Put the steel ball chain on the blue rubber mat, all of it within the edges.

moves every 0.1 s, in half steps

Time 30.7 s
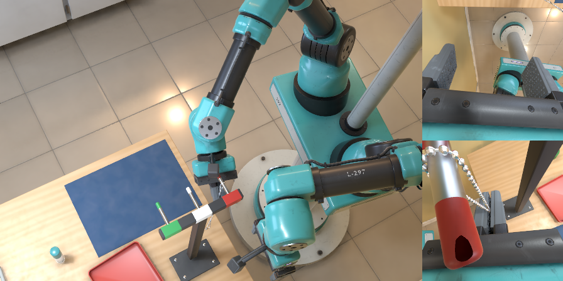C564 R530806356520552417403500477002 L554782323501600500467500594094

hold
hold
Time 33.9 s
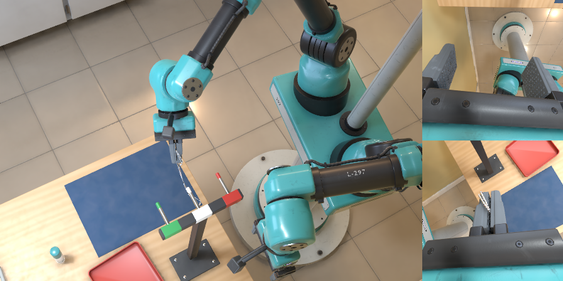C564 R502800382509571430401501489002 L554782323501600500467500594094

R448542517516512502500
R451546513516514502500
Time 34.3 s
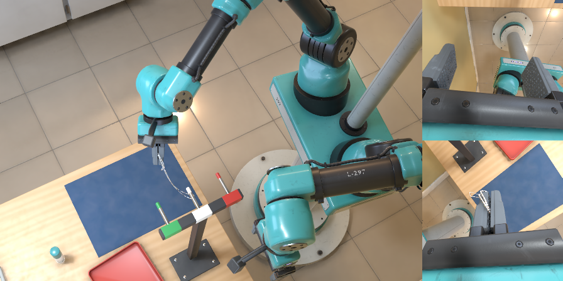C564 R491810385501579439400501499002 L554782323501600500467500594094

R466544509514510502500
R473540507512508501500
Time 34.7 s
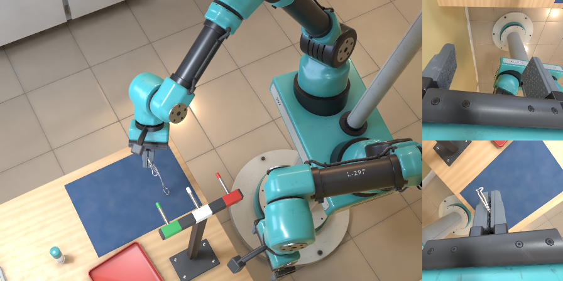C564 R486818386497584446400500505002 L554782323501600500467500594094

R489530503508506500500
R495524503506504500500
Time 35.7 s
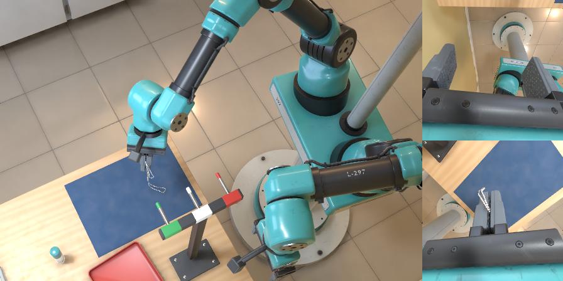C564 R484824387496587450400500508002 L554782323501600500467500594094

hold
hold
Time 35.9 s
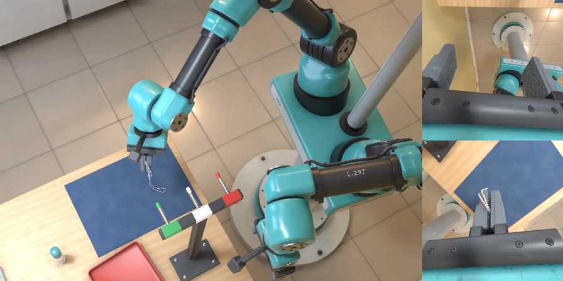C564 R484824387496587450400500508002 L554782323501600500467500594094

hold
hold
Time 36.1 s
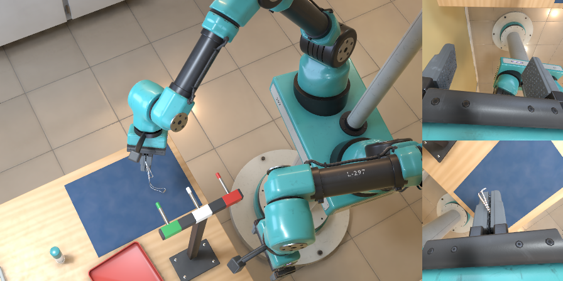C564 R484824387496587450400500508002 L554782323501600500467500594094

hold
hold
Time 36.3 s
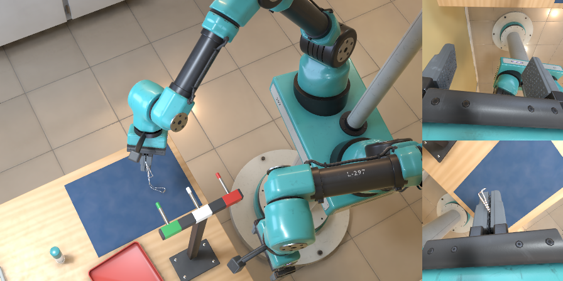C564 R484824387496587450400500508002 L554782323501600500467500594094

hold
hold
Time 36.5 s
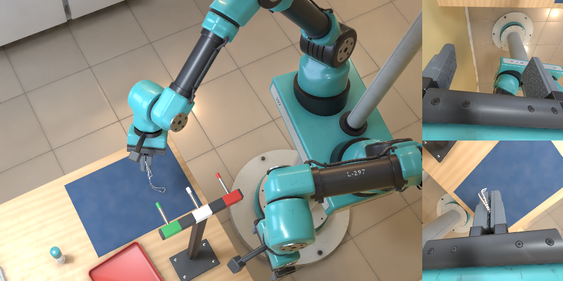C564 R484824387496587450400500508002 L554782323501600500467500594094

hold
hold
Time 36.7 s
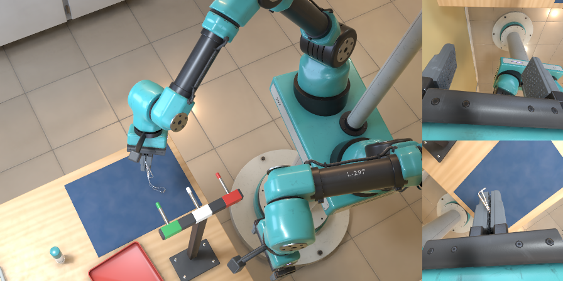C564 R484824387496587450400500508002 L554782323501600500467500594094

hold
hold
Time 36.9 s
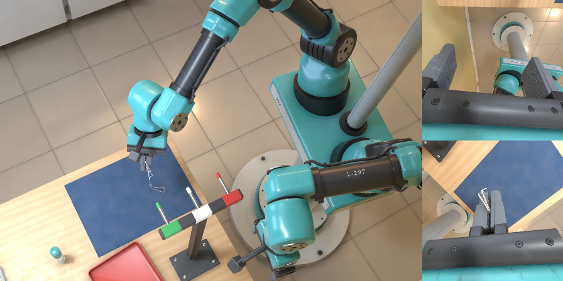C564 R484824387496587450400500508002 L554782323501600500467500594094

hold
hold
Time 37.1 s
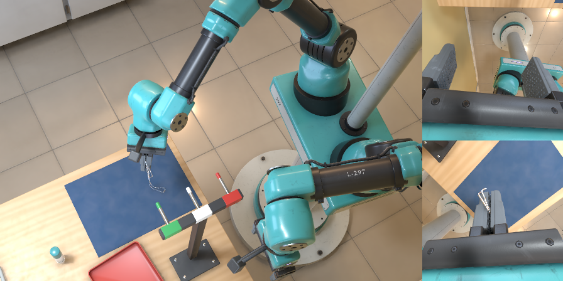C564 R484824387496587450400500508002 L554782323501600500467500594094

hold
hold
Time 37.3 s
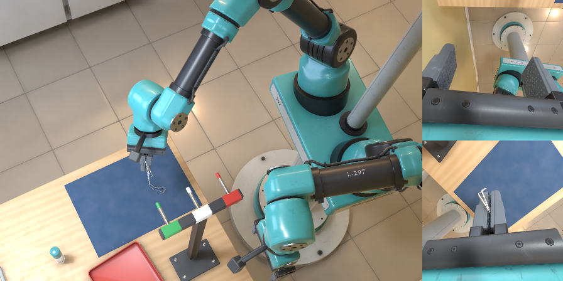C564 R484824387496587450400500508002 L554782323501600500467500594094

hold
hold
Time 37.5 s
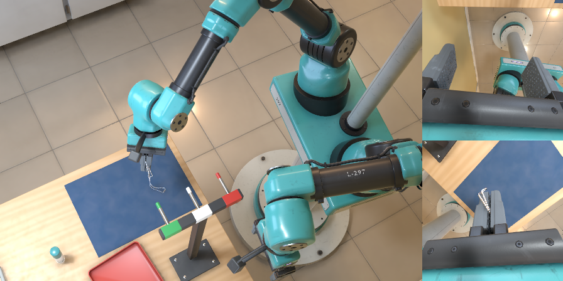C564 R484824387496587450400500508002 L554782323501600500467500594094

hold
hold
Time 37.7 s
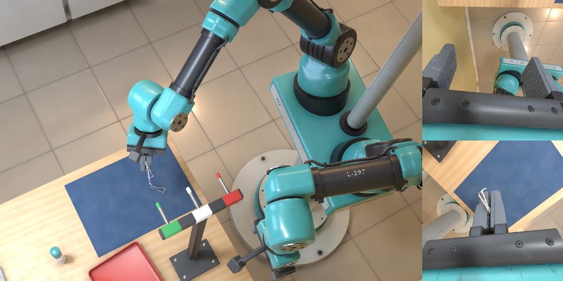C564 R484824387496587450400500508002 L554782323501600500467500594094

hold
hold
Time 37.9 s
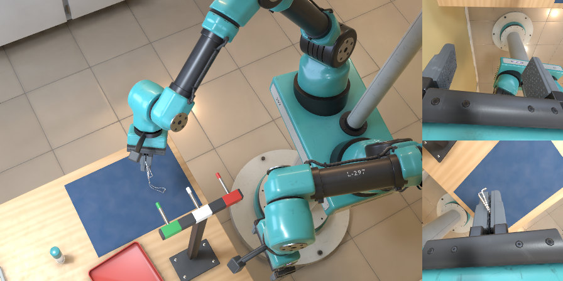C564 R484824387496587450400500508002 L554782323501600500467500594094

R496506499
R492516498502500499500
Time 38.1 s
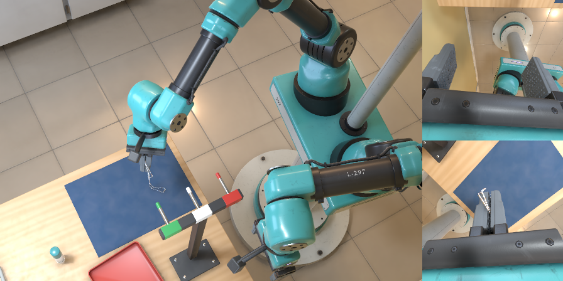C564 R484825387496587450400500508002 L554782323501600500467500594094

R487530496504502499500
R480544497506504500500
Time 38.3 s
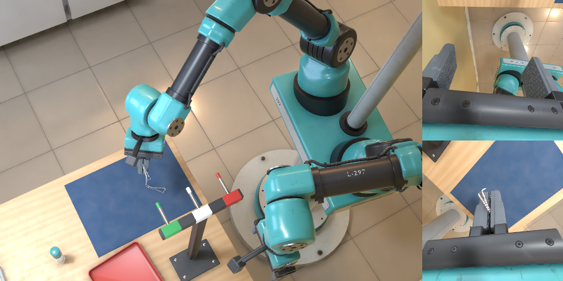C564 R482829386496588452400500509002 L554782323501600500467500594094

R472556494506504500500
R467568491506504500500
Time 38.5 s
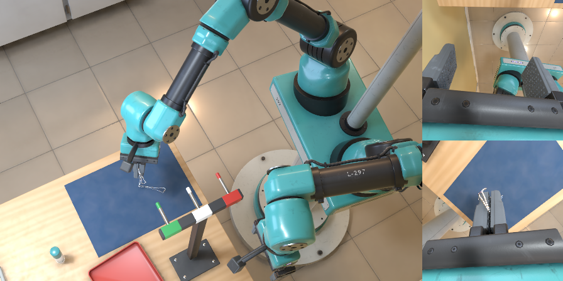C564 R479836385495589455401500511002 L554782323501600500467500594094

R465576490509504498500
R465576492511504499500
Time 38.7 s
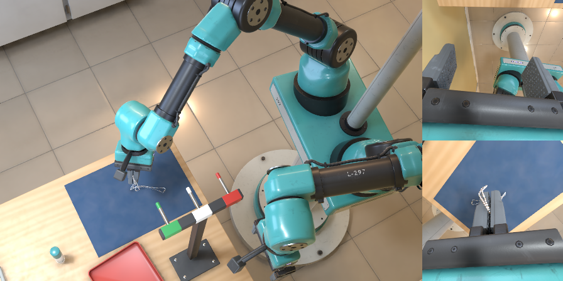C564 R475845384496591458401501512002 L554782323501600500467500594094

R463576492510506501500
R467574493508506500500
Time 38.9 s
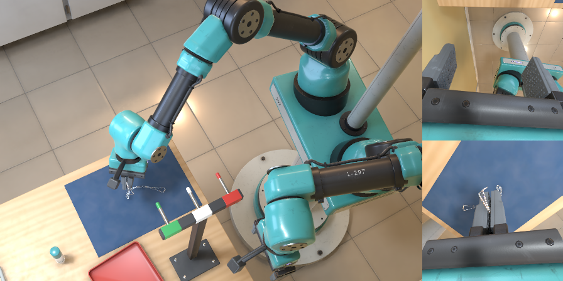C564 R471853383495592462401500514002 L554782323501600500467500594094

R471572492506504500500
R472568494506504500500
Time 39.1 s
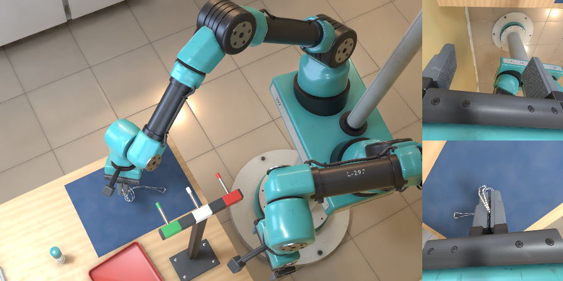C564 R468859383495593463401500515002 L554782323501600500467500594094

R480560497506502500500
R488554497
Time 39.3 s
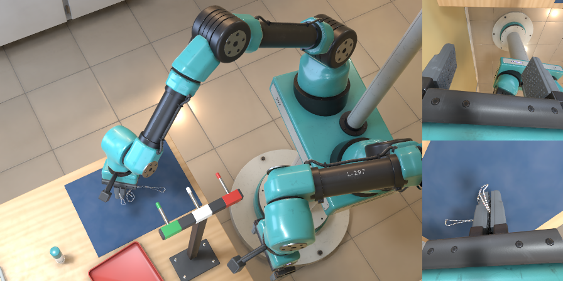C564 R466867382495594466401500516002 L554782323501600500467500594094

R495540496
R498530499500502500500
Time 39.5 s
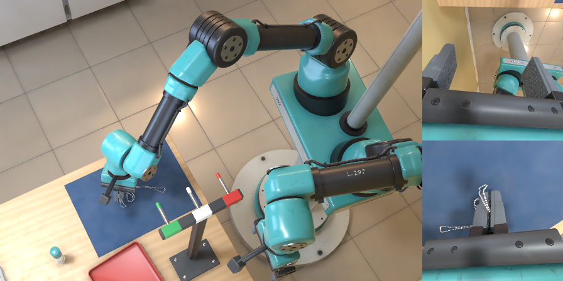C564 R465871382494594466401500516002 L554782323501600500467500594094

R499520502
R499512502
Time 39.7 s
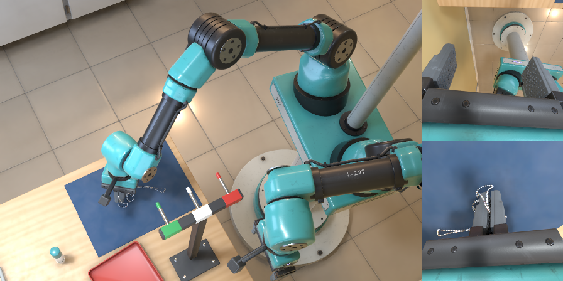C564 R465874382494594466401500517002 L554782323501600500467500594094

R500504500
hold
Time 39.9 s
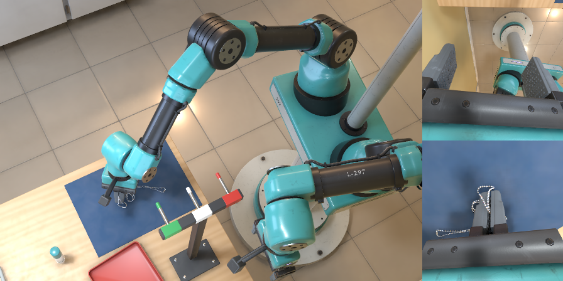C564 R465874382494594466401500517002 L554782323501600500467500594094

hold
R500500500500500500533
hold
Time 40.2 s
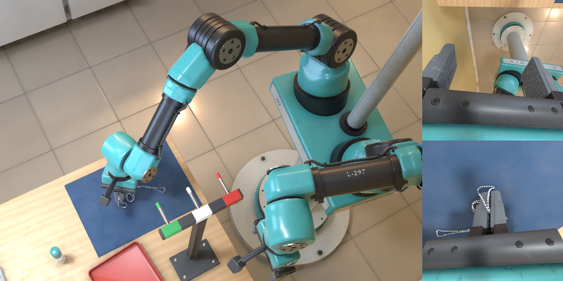C564 R465874382494594466401500517005 L554782323501600500467500594094

hold
hold
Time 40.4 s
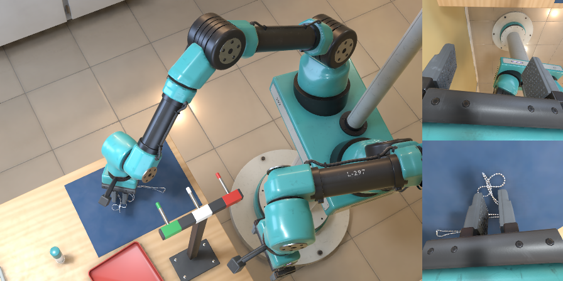C564 R465874382494594466401500517023 L554782323501600500467500594094

hold
hold
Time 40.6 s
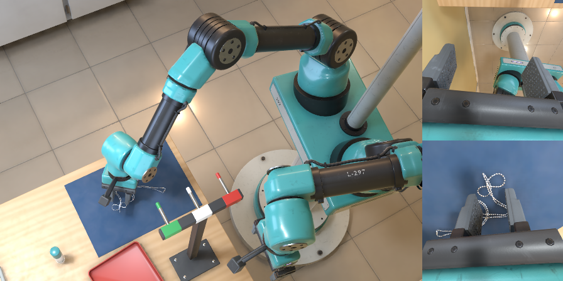C564 R465874382494594466401500517035 L554782323501600500467500594094

R500498500500500500505
R499492502
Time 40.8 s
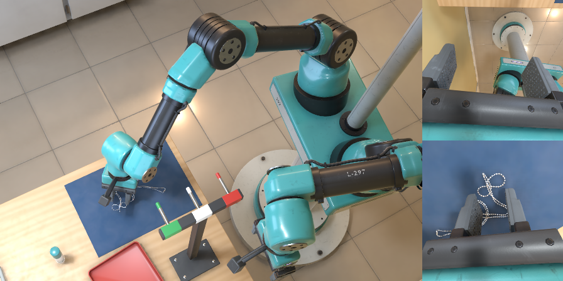C564 R465874382494594466401500517040 L554782323501600500467500594094

R501480504500500500514
R503462511
